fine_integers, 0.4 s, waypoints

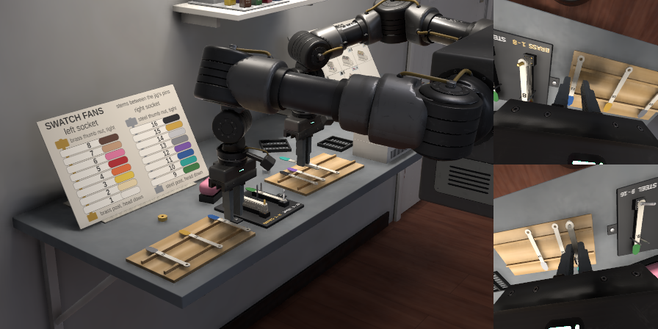R 576 -164 73, 0 0 -100, 7 100 0, 9. L 568 142 49, -1 0 -100, 4 100 0, 21. Base. Camera -304 1290 743, 55 -75 -37, -81 -59 0
57612,-16368,7329,-1067,-31375,20,935,56831,14165,4899,-619,-31354,10,2135,0,0,0

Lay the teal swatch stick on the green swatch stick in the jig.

58438,-6461,7139,-814,-31384,6,35,56847,14148,4937,-622,-31348,12,2135,-4,0,4
